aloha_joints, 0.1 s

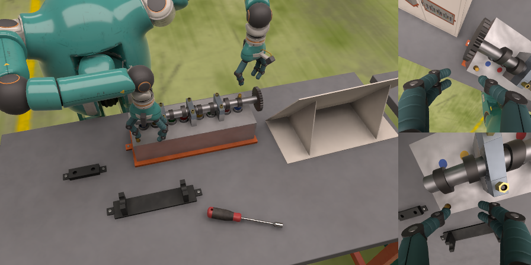R joints 111 26 -82 96 101 -82 26, 375 71 130, -1 -2 -100, 41 91 -2, 50, tips 0 -35 145, 12 33 147, -12 33 147. L joints 66 121 -61 122 -68 74 -56, 306 455 170, 2 -4 -100, 26 -97 4, 50, tips 0 34 145, 12 -33 146, -12 -33 147. Torso joints 471. Base. Camera 1065 -41 991, -58 23 -78, 39 92 -1
[1.148, 2.120, -1.060, 2.122, -1.182, 1.286, -0.983, 0.40, 0.000, 0.034, 0.145, 0.012, -0.033, 0.146, -0.012, -0.033, 0.147, 1.929, 0.455, -1.440, 1.675, 1.755, -1.435, 0.453, 0.40, 0.000, -0.035, 0.145, 0.012, 0.033, 0.147, -0.012, 0.033, 0.147, 0.471, 0.000, 0.000, 0.000]

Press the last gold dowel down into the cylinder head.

[1.151, 2.122, -1.056, 2.122, -1.179, 1.289, -0.983, 0.40, 0.000, 0.034, 0.146, 0.012, -0.033, 0.146, -0.012, -0.032, 0.147, 1.908, 0.468, -1.453, 1.706, 1.720, -1.399, 0.468, 0.45, 0.000, -0.041, 0.148, 0.012, 0.034, 0.147, -0.012, 0.032, 0.147, 0.470, 0.000, 0.000, 0.000]
